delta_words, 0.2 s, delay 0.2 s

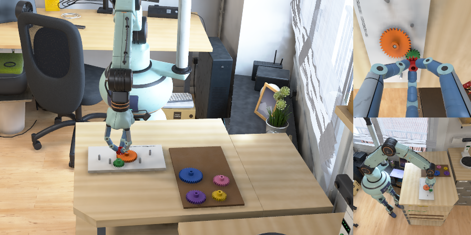R -137 958 1444, 1 100 -5, -33 -4 -94, 12, tips 0 -13 146, 14 8 146, -12 7 146. Base. Camera 1042, 3 50 87, 100 -6 0

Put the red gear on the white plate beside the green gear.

R left 35 down 16 near 1 cw 1 close 12t500505497i492496496m507498497 B500500500
